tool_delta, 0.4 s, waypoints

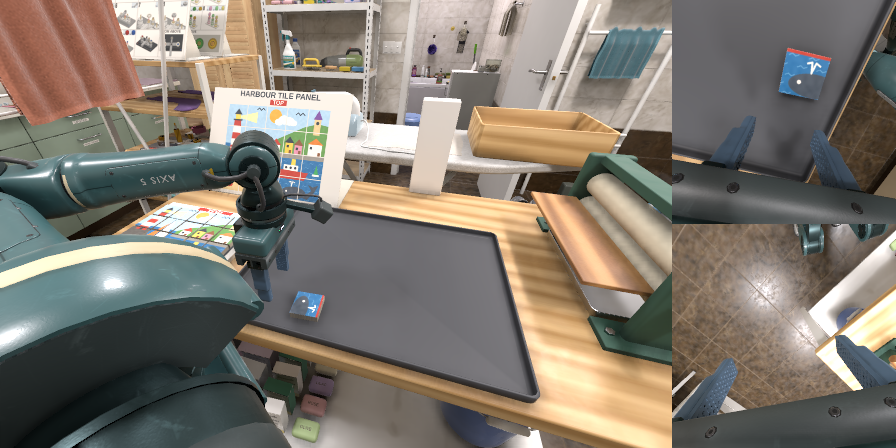R 486 98 -110, 0 100 0, -66 0 75, 110. L -104 342 345, 0 100 0, -23 0 -97, 62. Base. Head 49 34. Camera 1196, 0 56 83, 100 0 0

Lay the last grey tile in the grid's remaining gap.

R500500500 L556510510500501499500 B500500500 E497500
